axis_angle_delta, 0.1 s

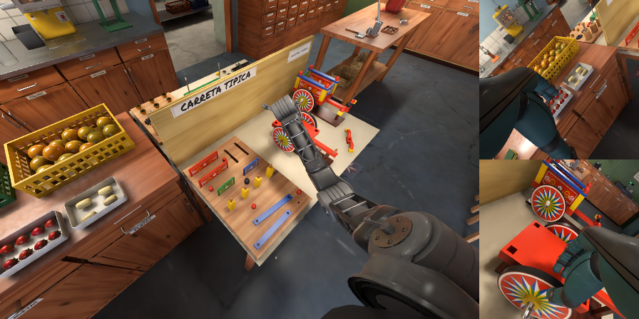R 450 -650 1011, 0 -7 -100, -2 -100 7, 25, tips 16 27 124, 21 67 126, 4 67 126, -13 67 121. L 420 401 1342, 0 0 -100, -88 47 0, 96, tips 15 12 123, 21 -106 124, 4 -106 125, -13 -107 122. Base. Head -48 55. Camera 209 -54 1603, 39 -43 -81, -74 -67 0

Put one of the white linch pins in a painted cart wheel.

right position: 0.0 0.0 1.0; rotation: 0.27 0.93 -0.25 0.1; gripper: 2.5; thumb: 0.0 -0.1 0.0; index: 0.0 0.0 0.0; middle: 0.0 0.0 0.0; ring: 0.0 0.0 0.1
base: 0.0 0.0 0.0
